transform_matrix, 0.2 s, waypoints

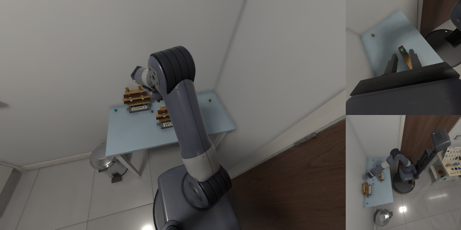R 496 14 200, -24 -66 -71, -94 34 0, 34. Base. Head -14 53. Camera 14 135 719, 59 -15 -79, -25 -97 0
matrix: -0.241 -0.940 -0.240 0.496 -0.668 0.340 -0.661 0.014 0.703 0.001 -0.711 0.200; gripper: 0.034
base: 0.000 0.000 0.000
head: -0.249 0.918

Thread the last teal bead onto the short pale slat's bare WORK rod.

matrix: -0.176 -0.968 -0.177 0.500 -0.690 0.250 -0.679 0.049 0.702 0.002 -0.713 0.218
